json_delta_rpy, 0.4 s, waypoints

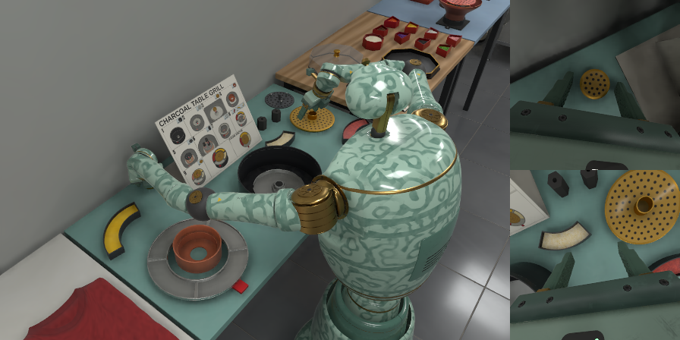R 552 -236 141, 39 1 -92, 1 -100 0, 72. L 742 356 18, 45 -26 -86, -49 -87 1, 68. Base. Camera -381 860 1130, 56 -49 -67, -66 -75 0

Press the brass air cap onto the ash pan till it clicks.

{"right": {"position": {"x": -0.7, "y": -0.2, "z": 0.2}}, "left": {"position": {"x": 0.6, "y": -0.3, "z": -0.6}, "rotation": {"roll": 0.1, "pitch": 0.0, "yaw": 0.0}, "grip": 0.25}, "base": {"forward": 0.1, "left": 0.1, "turn_left": 0.0}}
